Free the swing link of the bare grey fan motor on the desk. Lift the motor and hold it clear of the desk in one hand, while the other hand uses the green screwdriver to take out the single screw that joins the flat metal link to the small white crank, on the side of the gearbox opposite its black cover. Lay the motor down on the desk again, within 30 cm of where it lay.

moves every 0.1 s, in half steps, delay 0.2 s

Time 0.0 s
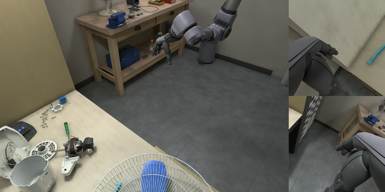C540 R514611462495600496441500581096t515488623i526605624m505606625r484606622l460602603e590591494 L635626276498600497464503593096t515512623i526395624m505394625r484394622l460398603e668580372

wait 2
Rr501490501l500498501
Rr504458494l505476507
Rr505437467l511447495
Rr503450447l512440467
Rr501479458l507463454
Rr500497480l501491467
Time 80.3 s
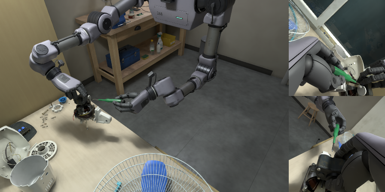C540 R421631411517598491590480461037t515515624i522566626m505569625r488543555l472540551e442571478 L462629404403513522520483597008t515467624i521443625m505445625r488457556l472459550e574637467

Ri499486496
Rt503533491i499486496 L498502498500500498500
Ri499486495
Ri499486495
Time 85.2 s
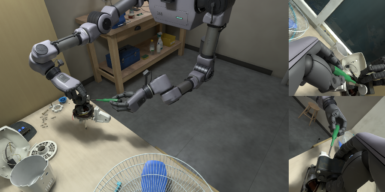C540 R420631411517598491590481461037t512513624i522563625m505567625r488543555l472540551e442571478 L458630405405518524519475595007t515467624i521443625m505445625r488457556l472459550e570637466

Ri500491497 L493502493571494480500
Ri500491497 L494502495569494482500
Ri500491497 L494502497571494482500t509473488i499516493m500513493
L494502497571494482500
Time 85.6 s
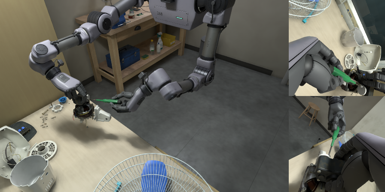C540 R420631411517598491590481461037t514513624i522563625m505567625r488543555l472540551e442571478 L458630404406517528509429570007t510466623i521444625m505444625r488457556l472459550e566635454

L492502497569494482500t512472489
L494504499571494482500
L494504500571496482500t513472488i499515494
Rt506536491i500490497 L494504500571496482500
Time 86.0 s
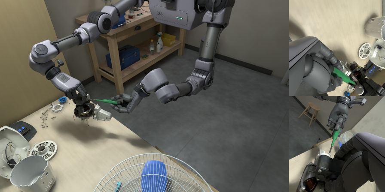C540 R420631411517598491590481461037t515513624i522563625m505567625r488543555l472540551e442571478 L458631403406513532495403525006t510466623i521445624m505445625r488457556l472459550e561631441

Ri500490497 L494504500571494482500
L494504500571494482500t513472488i499516493
L494504502569496482500
L494502502571496482500
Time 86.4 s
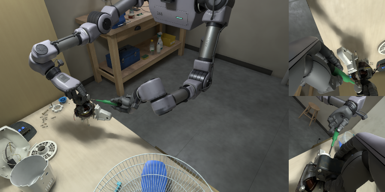C540 R420631411517598491590481461037t515513624i522563625m505567625r488543555l472540551e442571478 L459632403406509533482405473006t511466623i521444625m505445625r488457556l472459550e556626433

L494502502571494482500
Ri500491497 L494502504571494482500
L495502506571494484500t513472488m500511494
L495502506571494484500
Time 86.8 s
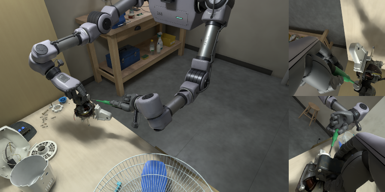C540 R420631411517598491590481461037t516513624i522563625m505567625r488543555l472540551e442570478 L459633403406504533473435429006t513466623i521443625m505446624r488457556l472459550e551622427

L495502506569494482500
L495500506571494482500t510472488i499519492m500508495
Ri500491497 L493500507571494484500
Ri500491497 L493500507573494484500
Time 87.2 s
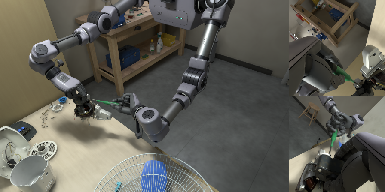C540 R420631411517598491590481461037t516513624i522563625m505567625r488543555l472540551e442570478 L459633404404500529471482406006t517466623i521442625m505449623r488457556l472459550e547620426

Ri500491497 L495498506573494482500t507473488m500506497
Ri500491497 L495498506571494482500
Ri500491497 L495498506571494482500
Ri500491497 L493496507573492482500
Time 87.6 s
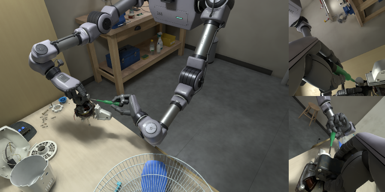C540 R420631411517598491590481461037t516513624i522563625m505566625r488543555l472540551e442570478 L459633405403499525476536410005t517466623i521442626m505449623r488457556l472459550e545620428

Rt504536491i500491497 L492496505571492484500
L492496505569492484500
Ri500491497 L492496505571494482500
Ri500491498 L494496504571494484500i498521491m500505498
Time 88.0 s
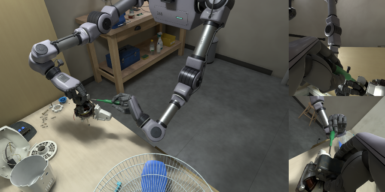C540 R420631411517598491590481461037t515512624i522563625m505566625r488543555l472540551e442570478 L459633406402500520488579440005t516466623i521442626m505449623r488457556l472459550e546625437

Ri500491498 L492494503571492484500
Ri500491497m499487494 L492494503571492482500
Ri500491497m499487494 L492494503573492482500
Ri500491497 L492496501571492482500
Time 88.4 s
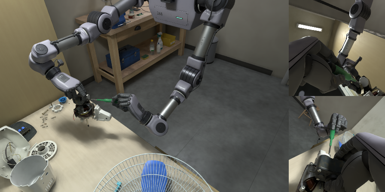C540 R420631411517598491590481461037t515512624i522563625m505566625r488543555l472540551e442570478 L459632406401504517502599487005t516466623i521442626m505449623r488457556l472459550e551632451

Ri500491497 L492496501565492485500
R503494494i500491497 L492496501543494490500
Ri500491497
Rt506536491i500491497 Lt506474489i498521490m500504498
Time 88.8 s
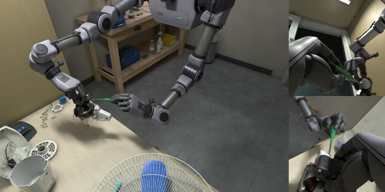C540 R420631411517598491590481461037t515513624i522563625m505566625r488543555l472540551e442570478 L459631407402508515513594530005t516466623i521442626m505449623r488457556l472459550e555635464

Ri500491497
Ri500491497
Rt504536491i500491497m499488494 L494500500
Rm499488495 L500500498
